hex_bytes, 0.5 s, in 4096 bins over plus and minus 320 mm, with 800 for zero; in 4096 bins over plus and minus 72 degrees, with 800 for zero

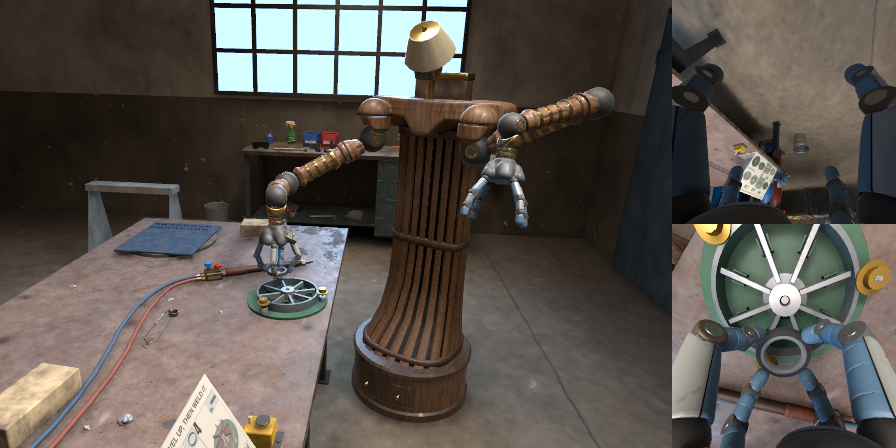R -204 712 1636, 0 100 1, -100 0 7, 72, tips 0 -46 178, 45 -1 178, 0 45 178, -46 0 178. L 498 409 1366, -15 95 -29, 94 23 26, 195, tips 0 110 179, 110 0 179, 0 -110 179, -110 0 179. Base. Camera 1571, 1 31 95, 100 -3 0

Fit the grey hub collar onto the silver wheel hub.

9236E787F7FA803822B538008008008008008008008008008008008007FC804803800800800000800800800800800800800800800800800800800800800
